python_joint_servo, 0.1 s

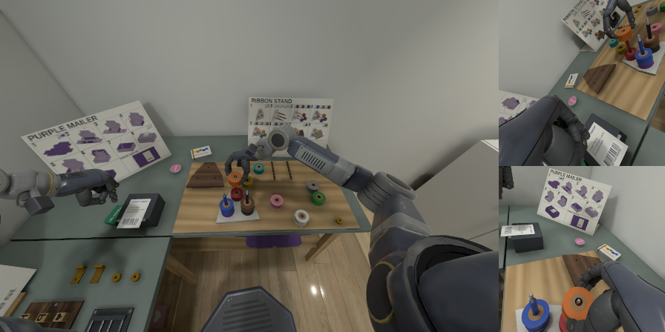R joints 36 67 -78 86 84 -60 10, 512 -20 155, -26 31 -91, 77 64 0, 47, tips 15 14 124, 24 77 125, 6 77 126, -10 42 56, -22 42 51. L joints 78 57 -53 103 77 -95 -26, 433 350 211, 0 -1 -100, -82 57 -1, 0, tips 21 -44 80, 18 -48 124, 6 -44 75, -10 -40 66, -23 -38 59. Torso joints 580. Base. Camera 112 -11 641, 67 -10 -73, -15 -99 0
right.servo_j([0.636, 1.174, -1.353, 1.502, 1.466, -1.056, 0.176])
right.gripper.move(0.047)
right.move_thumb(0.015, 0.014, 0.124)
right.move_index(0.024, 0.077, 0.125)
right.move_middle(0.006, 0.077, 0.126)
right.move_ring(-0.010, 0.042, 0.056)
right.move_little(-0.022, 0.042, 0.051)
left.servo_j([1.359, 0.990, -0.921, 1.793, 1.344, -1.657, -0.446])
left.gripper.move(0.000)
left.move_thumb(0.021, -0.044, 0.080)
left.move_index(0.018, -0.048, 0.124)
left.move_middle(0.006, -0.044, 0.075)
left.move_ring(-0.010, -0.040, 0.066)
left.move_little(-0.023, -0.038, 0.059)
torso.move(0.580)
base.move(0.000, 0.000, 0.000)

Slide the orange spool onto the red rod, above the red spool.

right.servo_j([0.641, 1.150, -1.398, 1.485, 1.459, -1.010, 0.151])
right.gripper.move(0.033)
right.move_thumb(0.016, 0.026, 0.122)
right.move_index(0.023, 0.071, 0.125)
right.move_middle(0.006, 0.072, 0.124)
right.move_little(-0.021, 0.041, 0.051)
left.move_index(0.018, -0.048, 0.125)
left.move_ring(-0.010, -0.041, 0.066)
